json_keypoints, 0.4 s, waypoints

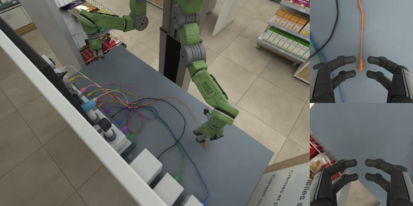R 350 -241 72, 0 0 -100, 50 86 0, 15, tips 19 -16 130, 18 16 130, -18 16 131, -18 -16 131. L 259 543 42, 0 0 -100, -87 50 0, 23, tips 19 20 131, 18 -19 131, -18 -20 131, -18 19 131. Base. Camera 633 580 821, -35 -38 -85, -74 67 1
{"right": {"points": [349.7, -240.9, 191.6, 340.8, -256.6, 71.6, 358.6, -226.0, 71.5], "thumb": [18.6, -15.9, 130.4], "index": [18.4, 15.5, 130.3], "middle": [-18.4, 15.8, 130.8], "ring": [-18.4, -15.5, 130.8]}, "left": {"points": [258.6, 543.4, 162.3, 240.1, 553.8, 42.2, 277.6, 532.2, 42.3], "thumb": [18.6, 19.8, 130.8], "index": [18.4, -19.5, 131.0], "middle": [-18.4, -19.8, 130.6], "ring": [-18.4, 19.4, 130.6]}, "base": [0.0, 0.0, 0.000]}

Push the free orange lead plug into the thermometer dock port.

{"right": {"points": [349.6, -240.8, 191.6, 340.7, -256.3, 71.7, 358.5, -225.9, 71.6], "thumb": [18.6, -15.8, 130.4], "index": [18.4, 15.4, 130.4], "middle": [-18.4, 16.0, 131.0], "ring": [-18.4, -16.1, 130.7]}, "left": {"points": [260.5, 543.7, 147.8, 241.9, 554.3, 27.8, 279.5, 532.7, 27.9], "index": [18.4, -19.6, 130.9], "middle": [-18.4, -19.1, 130.2], "ring": [-18.4, 19.5, 130.5]}, "base": [-0.1, 0.0, 0.000]}
